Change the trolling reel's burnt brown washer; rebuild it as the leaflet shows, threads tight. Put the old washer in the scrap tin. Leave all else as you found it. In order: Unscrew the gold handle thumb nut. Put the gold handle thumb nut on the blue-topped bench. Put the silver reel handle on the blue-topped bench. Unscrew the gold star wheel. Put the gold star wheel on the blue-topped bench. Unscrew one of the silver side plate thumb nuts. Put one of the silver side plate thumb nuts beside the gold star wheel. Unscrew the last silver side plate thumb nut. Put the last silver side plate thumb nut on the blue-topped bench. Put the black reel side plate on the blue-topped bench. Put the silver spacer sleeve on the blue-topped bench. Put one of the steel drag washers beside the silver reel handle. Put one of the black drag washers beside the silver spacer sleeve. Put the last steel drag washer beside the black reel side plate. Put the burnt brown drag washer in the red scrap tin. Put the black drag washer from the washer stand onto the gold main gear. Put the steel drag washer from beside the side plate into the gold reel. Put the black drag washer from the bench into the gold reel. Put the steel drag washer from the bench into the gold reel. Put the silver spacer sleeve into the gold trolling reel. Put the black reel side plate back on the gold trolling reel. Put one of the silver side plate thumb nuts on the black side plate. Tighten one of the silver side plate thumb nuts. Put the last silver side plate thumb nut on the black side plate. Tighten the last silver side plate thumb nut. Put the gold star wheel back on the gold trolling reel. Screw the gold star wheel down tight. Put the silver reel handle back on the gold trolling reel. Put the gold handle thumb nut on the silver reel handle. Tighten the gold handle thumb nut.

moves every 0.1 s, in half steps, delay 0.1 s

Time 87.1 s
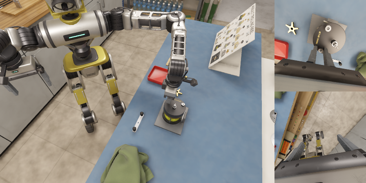C553 R398625351500600500407500464110e329581366 L536671366500600500454500411022e545610438

L500500500502612500500
L502500500500612500500e500498500
L500500500500612500500
L500500502500612500500
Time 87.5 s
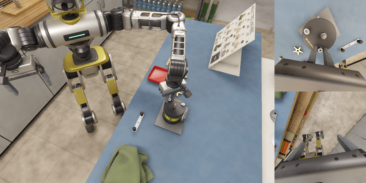C553 R398625351500600500407500464110e329581366 L536671366500600500403500476022e545611438

L502500500500612500500
L502500500500610498500e500496502
L500500500500610498500
L498500500500612500500
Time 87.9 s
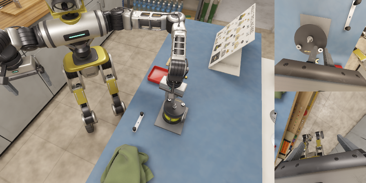C553 R398625351500600500407500464110e329581366 L537671366500600500418500558022e545611438

L500500500500612500500
L502500500500612500500e500500500
L500500498500612500500
L500500498500604500500
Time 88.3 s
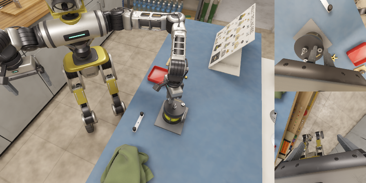C553 R398625351500600500407500464110e329581366 L536671366500600500490500600022e545612438

L500500500500564498500
hold
L500500500500502500500
hold
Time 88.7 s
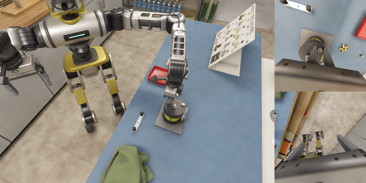C553 R398625351500600500407500464110e329581366 L536671366501600500539500592022e545612438

hold
L500500500500500500487
hold
hold
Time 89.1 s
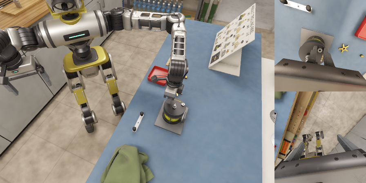C553 R398625351500600500407500464110e329581366 L536671366500600500539500592020e545612438

hold
L500500502500492500500
L500500502500452500500e500496500
L500500502500410500500
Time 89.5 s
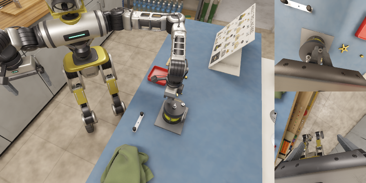C553 R398625351500600500407500464110e329581366 L536671366500600500537500593014e545612438

L500500502500392500500
L500500502500388500500e500494502
L500500502500388500500
L500500502500388500500
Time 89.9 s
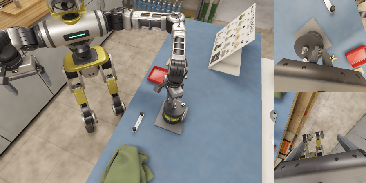C553 R398625351500600500407500464110e329581366 L536671366501600500463500593014e545611438

L500500502500388502500
L500500500500390502500e500494502
L500500500500390500500
L500500500500388500500
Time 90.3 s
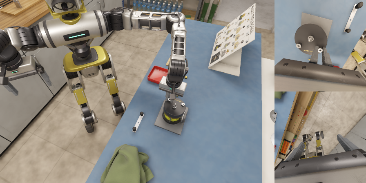C553 R398625351500600500407500464110e329581366 L536671366500600500403500523014e545611438

L500500500500388500500
L500500500500388500500e500496502
L500500500500388500500
L500500500500388500500
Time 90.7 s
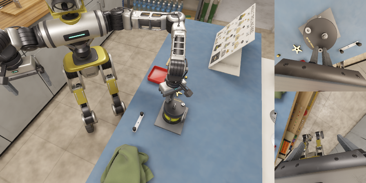C553 R398625351500600500407500464110e329581366 L536671366500600500413500450014e545611438

L500500500500388500500e500494502
L500500500500388500500
L502500500500388500500
L502500500500390500500e500496502
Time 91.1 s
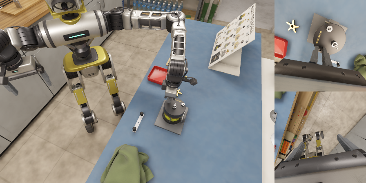C553 R398625351500600500407500464110e329581366 L536671366500600500481500402014e545610437

L502500500500390500500
L502500500500388500500
L502500500500388500500
L502500500500396500500e500494502
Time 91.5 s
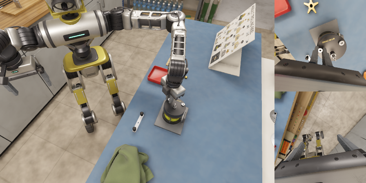C553 R398625351500600500407500464110e329581366 L536671366500600500562500421014e544610437

L502500502500436500500
L502500502500478500500
hold
hold
